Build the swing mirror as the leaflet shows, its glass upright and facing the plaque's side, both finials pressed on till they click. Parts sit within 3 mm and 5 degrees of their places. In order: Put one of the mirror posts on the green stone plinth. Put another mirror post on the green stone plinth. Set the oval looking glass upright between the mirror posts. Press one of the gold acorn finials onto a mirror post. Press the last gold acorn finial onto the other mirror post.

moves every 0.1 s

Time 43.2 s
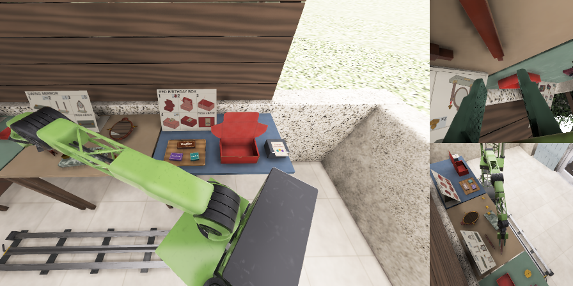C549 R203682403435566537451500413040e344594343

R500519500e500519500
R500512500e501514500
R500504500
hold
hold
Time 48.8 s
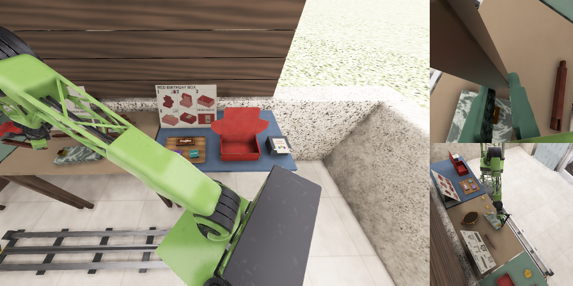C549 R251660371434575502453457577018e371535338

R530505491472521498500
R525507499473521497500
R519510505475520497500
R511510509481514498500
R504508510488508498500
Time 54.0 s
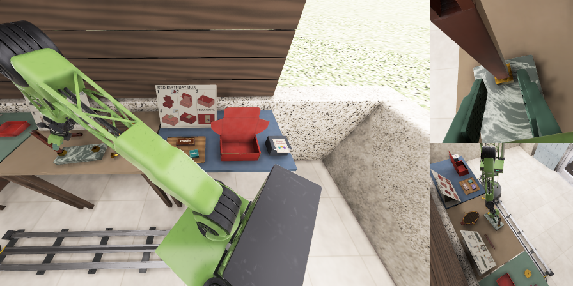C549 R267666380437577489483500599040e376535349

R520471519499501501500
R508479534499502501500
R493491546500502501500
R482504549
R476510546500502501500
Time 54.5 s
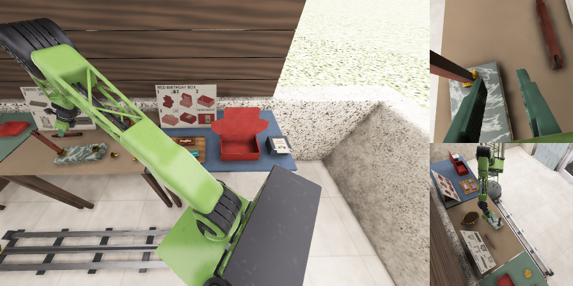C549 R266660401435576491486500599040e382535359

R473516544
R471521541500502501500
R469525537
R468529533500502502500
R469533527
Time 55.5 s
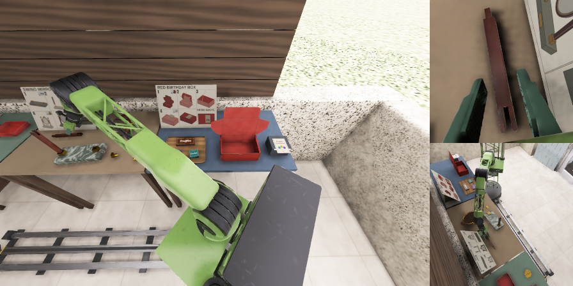C549 R242683426434574493490501600040e366577375

R500500500
hold
R499501500
R498504498
R496509497
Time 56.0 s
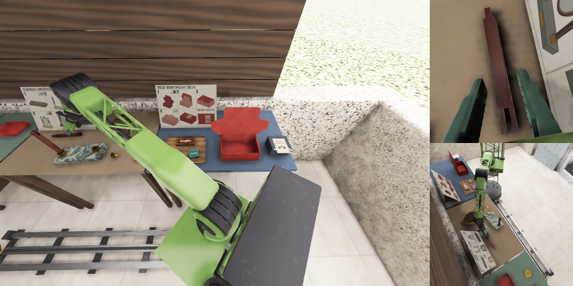C549 R241684425433574493490501600040e366577375

R494513497501501500500
R493516498
R494513498
R496509499
hold
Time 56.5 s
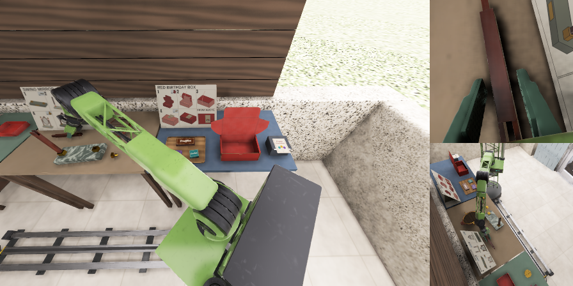C549 R238691424433574494491500600040e363583374

hold
hold
R500500500500500500460
hold
hold
hold
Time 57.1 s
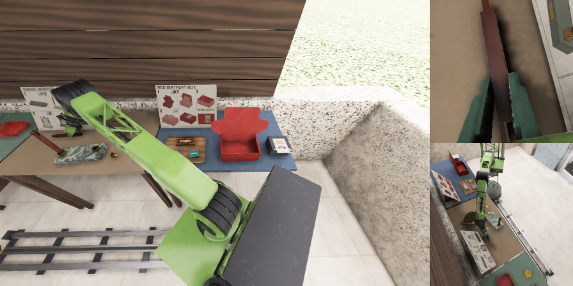C549 R238691424433574494491500600019e363583374

hold
hold
hold
hold
R500495500
R500488500
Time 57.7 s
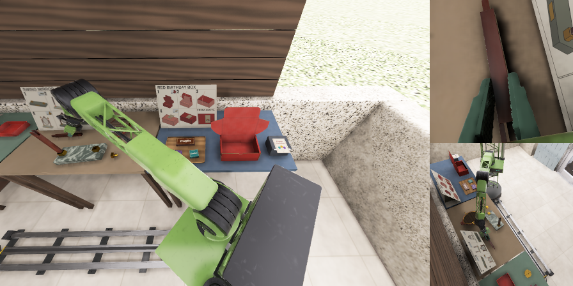C549 R238690424433574494491500600018e363582374

R501478500498503500500
R502470499494506500500
R506465497486514500500
R510465495479522499500
R513467492476525499500
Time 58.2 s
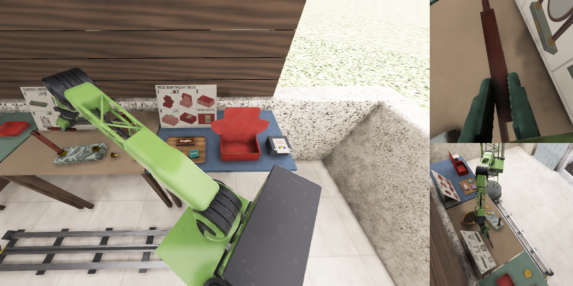C549 R241674423432573494512519597018e367570372

R516471491475525498500
R518474490475524498500
R519476490475524498500
R520478489475525498500
R521480489476524498500
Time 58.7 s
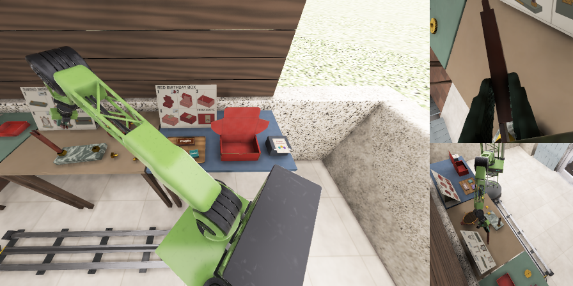C549 R251660418431572492553558562018e375552368

R521481488476524498500
R522482488475524498500
R523483487475524498500
R523484487475523498500
R524486486475523497500
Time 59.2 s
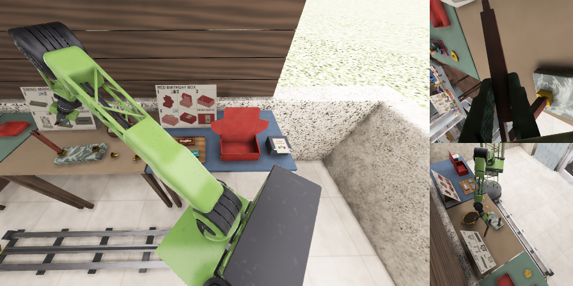C549 R263650411429570491570571500018e384536364

R524486486475523497500
R525487486475523498500
R526489486474524497500
R527491486474523497500
R527492485475523497500
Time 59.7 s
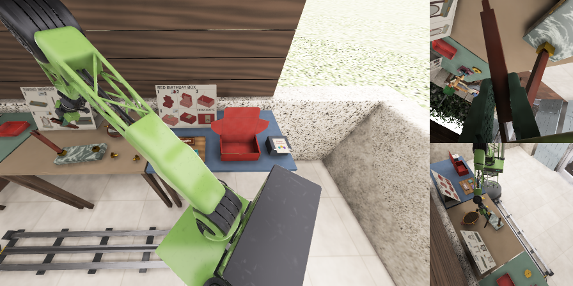C549 R277643403428569489559552438018e393523360

R528494485474523497500
R529496484474523497500
R530500485475522497500
R529503485477520497500
R523505488482515497500
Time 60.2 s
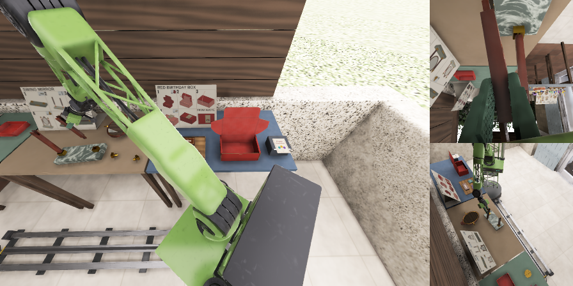C549 R293642395427567488525511404018e402514356

R515506491488509498500
R507504495495504499500
hold
R500500500500500500500
hold
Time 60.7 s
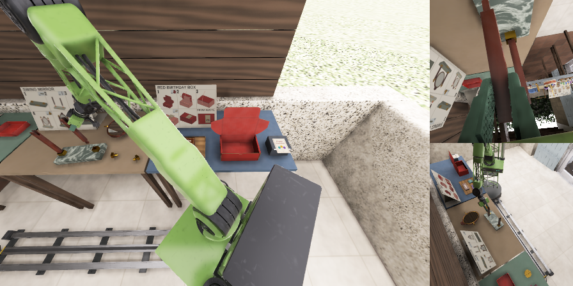C549 R297644392427567488517500401018e403512356

R501500500
R505499497
R510499494
R516499491500501500500
R519501489
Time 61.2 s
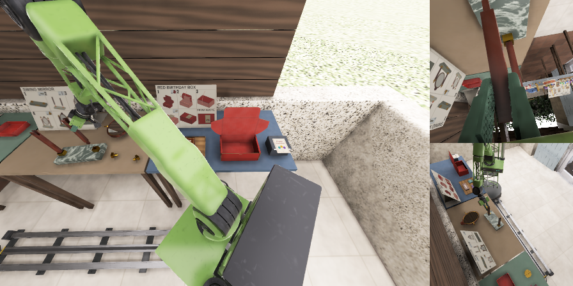C549 R300643390426567488516500401018e405510355

R519503489
R517506490500501499500
R511507494
R505506497
hold
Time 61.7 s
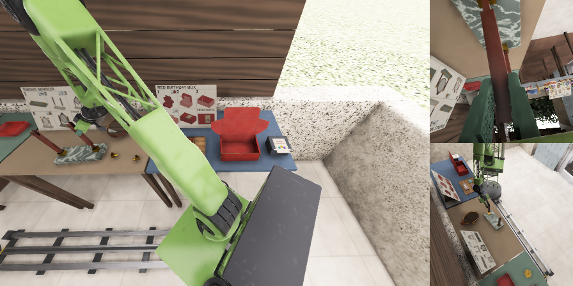C549 R309646386427567489515500401018e407508354

hold
R500500500
hold
hold
R500501499
R500503499499501500500
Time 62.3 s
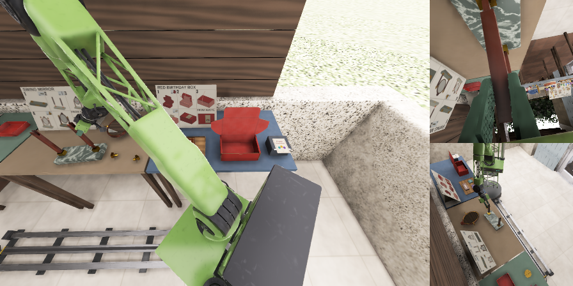C549 R309647385427567489515500401018e407508354

R500505499
R500505500500500500500
R500505500
R500505500
R500505500
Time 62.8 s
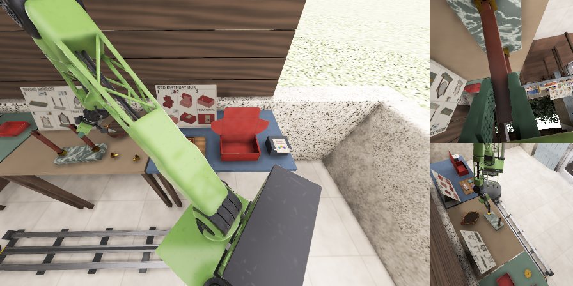C549 R308650385427567489514500401018e405510355

R500505500
R500505499
R500505499
R500505500
R500506500
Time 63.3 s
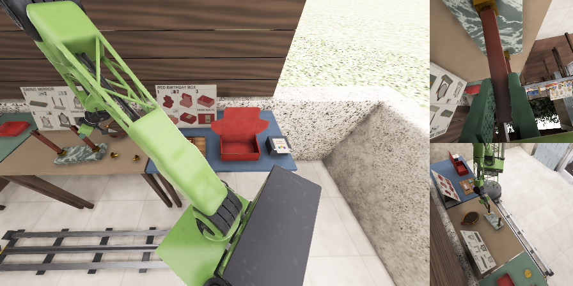C549 R308652385427567489514500401018e404511356

R500506500
R500505499
R500505499
R500507500
hold
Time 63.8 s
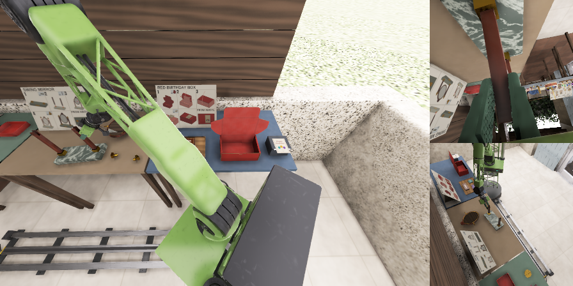C549 R308654385426567489514500401018e403513357

hold
R499508499
hold
R499501500500500500500
R499501500499500499500
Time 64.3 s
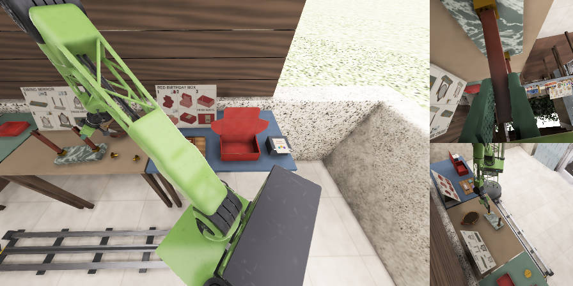C549 R309654385426566489514500401018e403512357

hold
R500501499500500500500
hold
R499501500
R499501500500500499521
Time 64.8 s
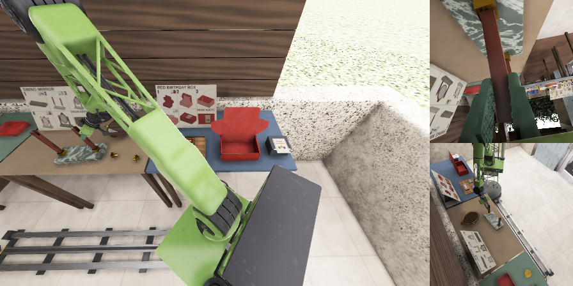C549 R309654385426567489514500401018e403512356

R499501499
hold
hold
hold
hold
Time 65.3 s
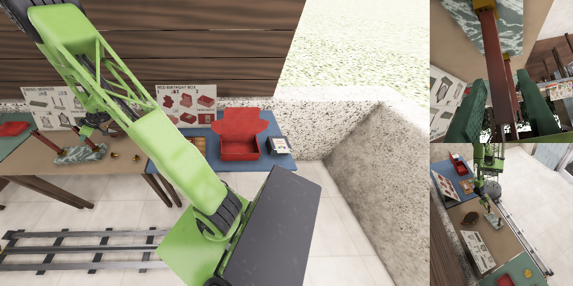C549 R308654385427567489514500401040e403512356

hold
hold
hold
hold
R504497501
R508493501
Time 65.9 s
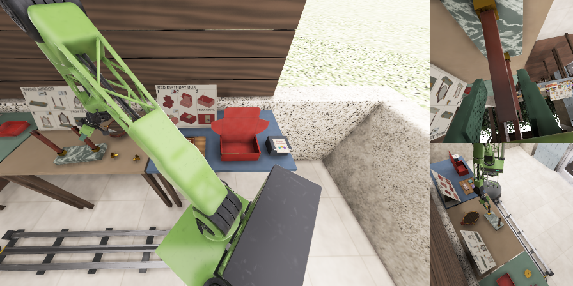C549 R309653385427567489514500401040e404512356

R515487502
R519483503501499500500
R521481506508493500500
R520483507515487499526
R516488510521482498500
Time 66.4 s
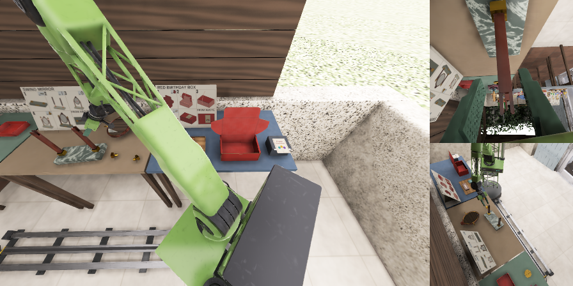C549 R320644388429569490527515405049e413504354

R513492514524479498500
R509496517525478497500
R507497518525477497500
R504499517524476497500
R503501519524476496500
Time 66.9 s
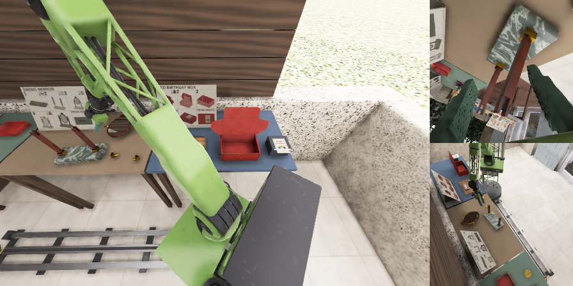C549 R324642397436576495564550442066e418502355

R503502520524476496500
R503501520523476496500
R502503521522476495500
R501503521521475495500
R500504521521474495500
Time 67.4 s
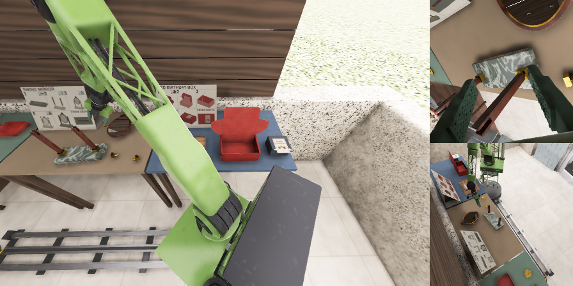C549 R325644409444583500583556502066e417503358

R500504522520474494500
R500505521520474494500
R499506522519473494500
R499506522519473493500
R499506522518473493500
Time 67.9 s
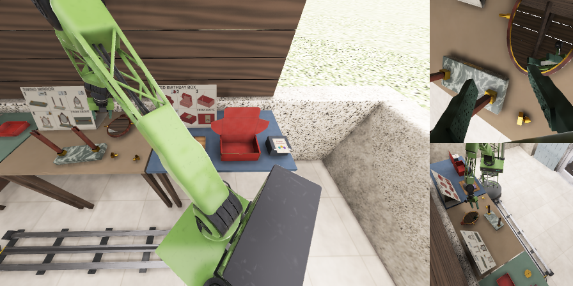C549 R325646421453588505571534561066e415508362

R499506522518473493500
R498508523517472493500
R498508522516472492500
R498508522516472492500
R498508522515471492500
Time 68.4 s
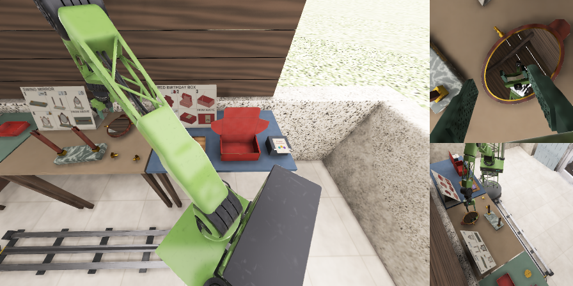C549 R324651433462592510529502596066e411514368

R498508522514471491500
R498510522514471491500
R497510521514471491500
R497510522513471490500
R497511522512471490500
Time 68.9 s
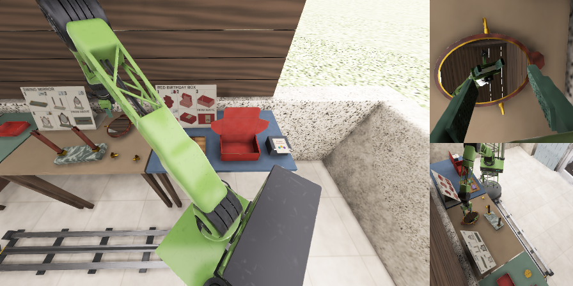C549 R323656445472595515471477593066e406522374

R497511521511470490500
R497511521511470489500
R497513521510470489500
R497514520509470489500
R497514520509470489500
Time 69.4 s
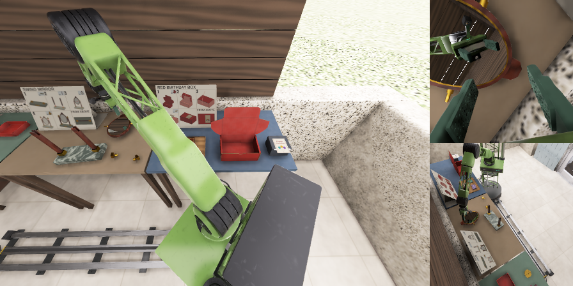C549 R321663457482596519421474555066e400532380

R497515519508469488500
R497516519507469488500
R498518518507470488500
R498519515506471488500
R498520513505473488500
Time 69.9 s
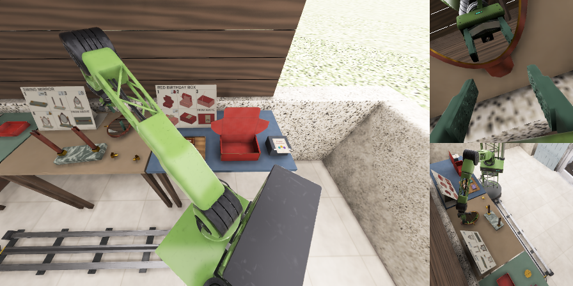C549 R320672466492597523400492499066e394544385

R499516509504479491500
R500510504502487495500
R500504502501494498500
R500502501
hold
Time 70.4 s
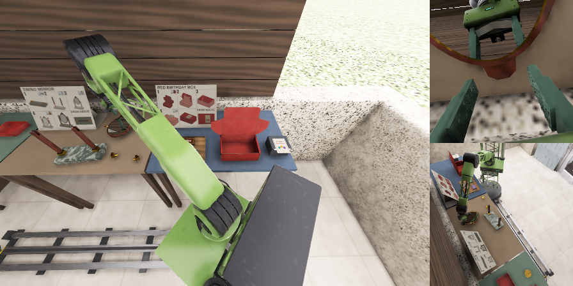C549 R320676468495597525402500482066e392550387

hold
R500505501
R500510501
R499514502500501499500
R499515502
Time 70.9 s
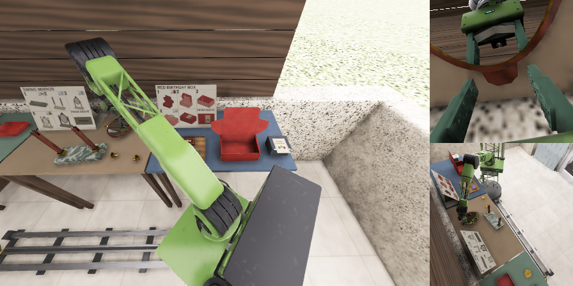C549 R319681469496597525401500483066e391552388

R499513502
R500507502
R500503501
hold
hold
hold
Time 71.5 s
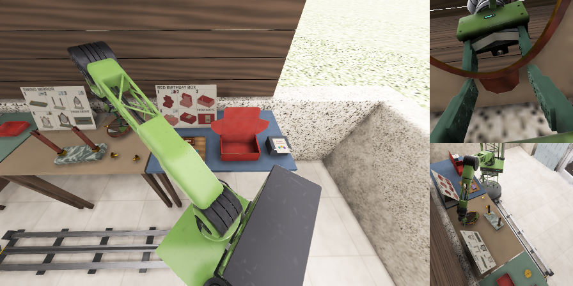C549 R319684469496597525401500483066e390555389

R500500500501500500460
R500500500501500500460
R500500500500500500460
R500500500500500500460
R500500500500500500490
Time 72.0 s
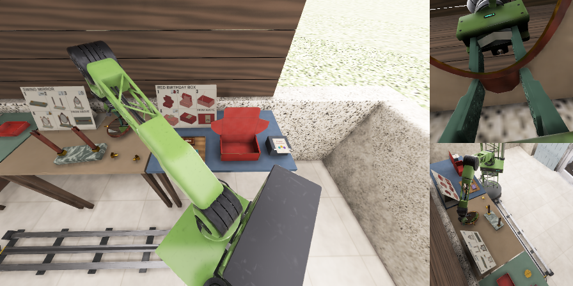C549 R319684469496597526401500483046e390555389

R500500500500500500490
R500500500500500500490
hold
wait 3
R500496500
R500490499
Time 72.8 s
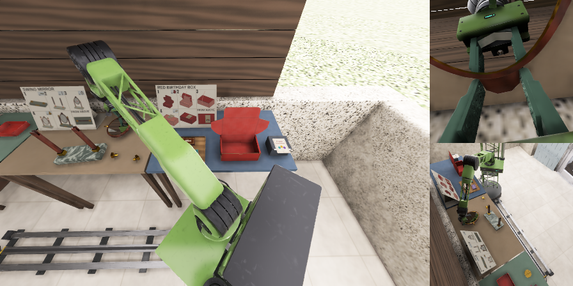C549 R319683469496596526401500483046e390554389

R501480497499500500500
R501472494
R502467490498500500500
R503464486
R504464483
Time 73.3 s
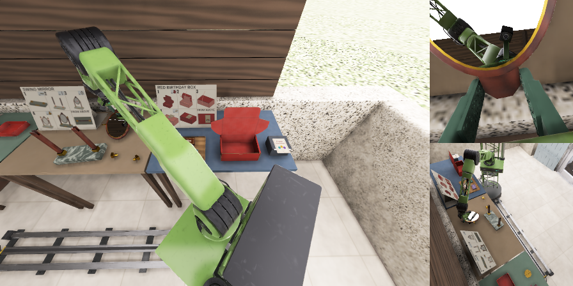C549 R320667464496597525401500483046e393544384

R504465480
R504468478498500499500
R504469475
R505472472
R505473470
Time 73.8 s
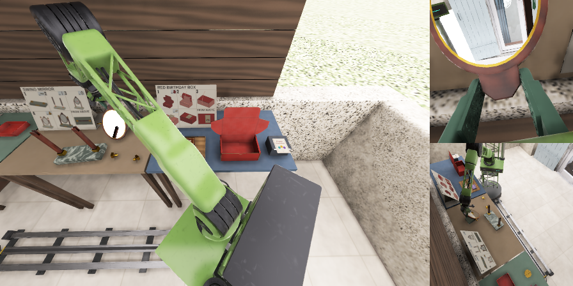C549 R323650451496597524401500483046e398528373

R506476469498500500500
R506479467
R506482465
R506484463499500499500
R507487463
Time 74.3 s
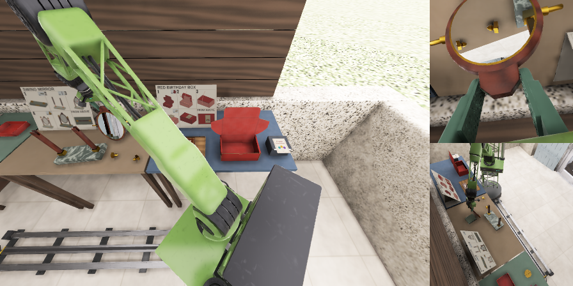C549 R326640432496597523402500483046e403515360

R507489463498500500500
R506489467
R505489472
R503492480499500499500
R502495489
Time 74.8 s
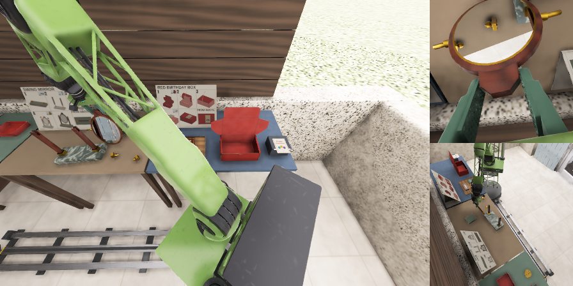C549 R328636417497598521402500483045e407506350

R501497496
hold
hold
hold
R500494500
R500488500499501500500
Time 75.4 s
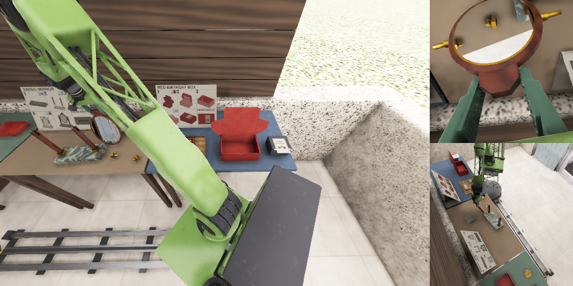C549 R329635416497598521402501483045e408505349

R501478500499503500500
R502472502500507500500
R503469505500515500500
R504472508500522500500
R503475509500525500500
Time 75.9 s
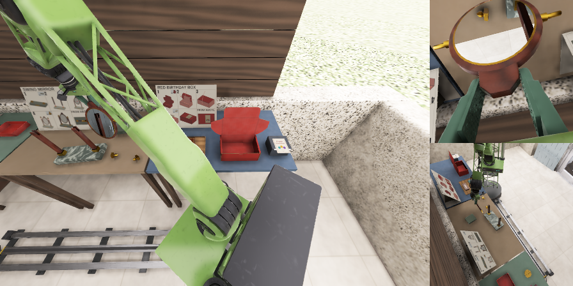C549 R330621418501598521400501505045e411502347

R502478507500525500500
R501481505500525500500
R500483504500525500500
R499484503500525500500
R498486502500525500500
